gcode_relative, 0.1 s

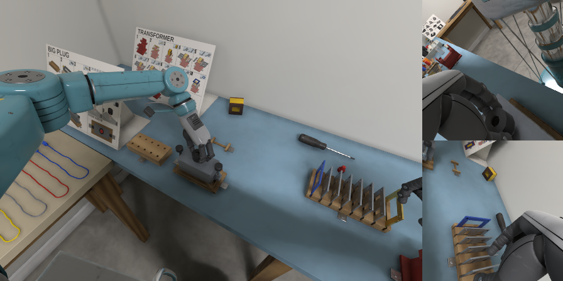R 380 -337 192, 1 0 -100, 87 50 1, 18, tips 15 24 124, 15 70 125, 7 43 74. L 462 154 109, 0 1 -100, 50 87 0, 30, tips 15 -23 124, 24 -69 125, 6 -69 125. Base. Head 15 48. Camera 121 21 576, 65 17 -74, 26 -97 0

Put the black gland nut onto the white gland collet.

T1 G91 G1 X0.0 Y0.0 Z0.0 A0.0 B0.0 C0.0 S18.3
T2 G91 G1 X0.0 Y0.0 Z0.0 A-0.1 B0.1 C-9.6 S15.7
